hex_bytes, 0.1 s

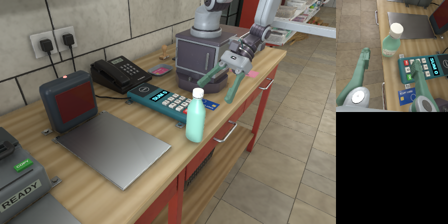R 143 327 593, -60 68 -42, -57 0 82, 100. Camera 466, 1 57 82, 100 -1 0

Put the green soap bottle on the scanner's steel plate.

7E77FE82B7FE8137F7000
